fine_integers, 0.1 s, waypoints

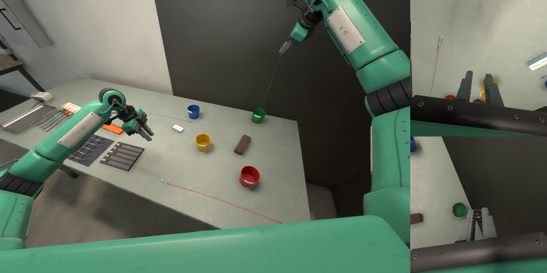R 814 -419 1313, 54 8 -84, 72 -55 41, 13. L 571 213 1045, -4 -36 -93, 99 -12 0, 22. Base. Camera 135 -6 1513, 66 -5 -75, -8 -100 0
81397,-41926,131325,24864,13630,7830,1292,57090,21267,104457,21457,19106,-4008,2193,0,0,0

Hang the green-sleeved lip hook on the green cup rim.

81371,-41895,125536,24806,13597,7929,1013,57083,21256,104438,21497,19027,-3938,2192,-3,1,12
